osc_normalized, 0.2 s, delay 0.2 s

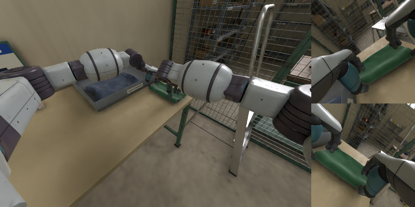R 822 232 863, 8 0 -100, 98 -18 8, 42, tips 22 29 152, 30 89 154, 6 93 154. L 869 408 862, 6 -2 -100, -95 31 -6, 45, tips 21 -26 153, 30 -90 154, 6 -93 154. Base. Head 29 41. Camera 231 40 1320, 66 36 -66, 48 -88 0

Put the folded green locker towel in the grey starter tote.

[0.001, 0.002, -0.053, 0.000, 0.000, 0.000, 0.22, -0.003, -0.016, 0.004, 0.000, 0.018, 0.000, 0.000, 0.000, 0.000, 0.000, 0.001, -0.057, 0.000, 0.000, 0.000, 0.23, 0.000, 0.000, 0.000, 0.000, 0.000, 0.000, 0.000, 0.000, 0.000, 0.000, 0.000, 0.000, 0.000, 0.000]
